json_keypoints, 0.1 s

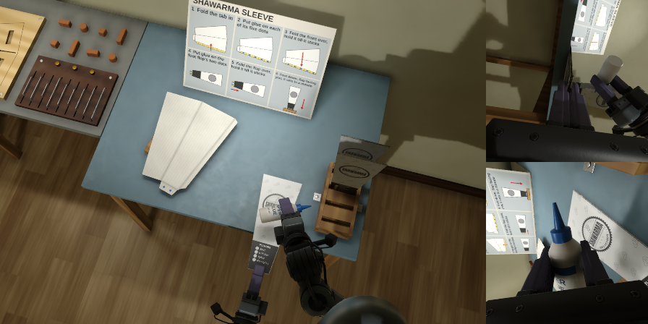R 516 -39 886, 78 10 -61, -60 -12 -79, 39. L 374 35 783, 95 -30 0, 0 0 100, 4. Base. Camera 206 81 2091, 35 -1 -94, -3 -100 0
{"right": {"points": [422.2, -50.9, 959.6, 534.0, -35.2, 909.4, 498.8, -42.5, 863.0]}, "left": {"points": [259.8, 71.6, 782.5, 374.1, 35.0, 794.5, 374.1, 35.0, 770.8]}, "base": [0.0, 0.0, 0.000]}

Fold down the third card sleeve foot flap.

{"right": {"points": [422.3, -87.0, 980.5, 528.1, -80.2, 923.3, 516.7, -82.6, 905.7]}, "left": {"points": [260.0, 71.0, 782.4, 374.3, 34.5, 792.7, 374.4, 34.5, 772.6]}, "base": [-0.1, -0.1, 0.000]}
